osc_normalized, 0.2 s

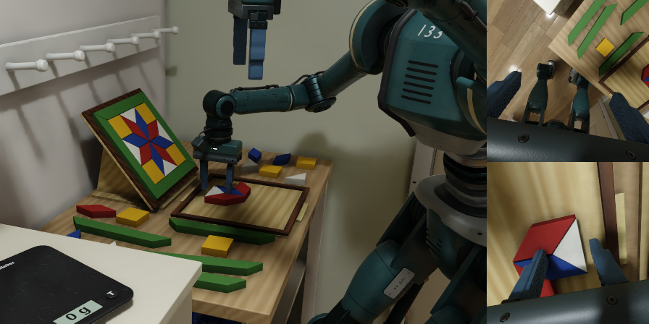R 391 -362 37, 1 1 -100, 88 -47 0, 53. L 415 38 415, 0 0 -100, 0 -100 0, 110. Base. Camera 597 877 567, -20 -92 -35, -98 20 4

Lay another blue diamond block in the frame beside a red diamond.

[-0.006, -0.012, 0.042, 0.000, 0.002, -0.013, 0.04, 0.000, 0.000, 0.000, 0.000, 0.000, 0.000, -1.00, 0.000, 0.000, 0.000]
